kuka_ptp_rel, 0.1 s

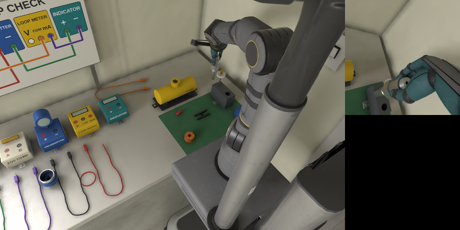R joints 69 0 50 121 -40 35 64, 431 -181 244, -1 -1 -100, 58 -82 0, 20, tips 13 21 105, 17 54 105, 3 54 105. Torso joints 579. Base. Camera -177 400 882, 54 -34 -77, -52 -85 0

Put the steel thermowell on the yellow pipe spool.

PTP_REL {A1 -1.82, A2 2.27, A3 0.98, A4 -2.00, A5 -1.43, A6 0.88, A7 -1.19}
GRIP(5.5)
